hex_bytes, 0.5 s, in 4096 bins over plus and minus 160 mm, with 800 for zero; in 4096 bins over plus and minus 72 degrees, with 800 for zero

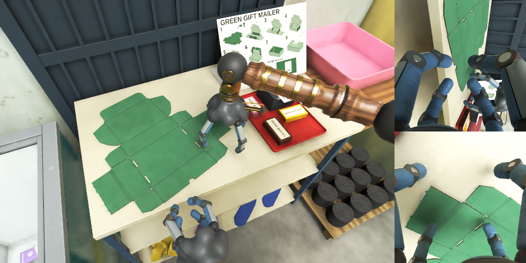R 95 671 524, 1 100 -1, -85 0 -52, 144, tips 0 -83 179, 83 0 179, 0 81 179, -83 0 179. L -34 640 223, -36 41 84, -76 -64 -2, 44, tips 0 32 179, 32 0 179, 0 -32 179, -32 0 179. Base. Camera 1530, 0 78 62, 100 0 0

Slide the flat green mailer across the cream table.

4478058217F5801721413800800800800800800800800800800800800804803804800800800C60800800800800800800800800800800800800800800800
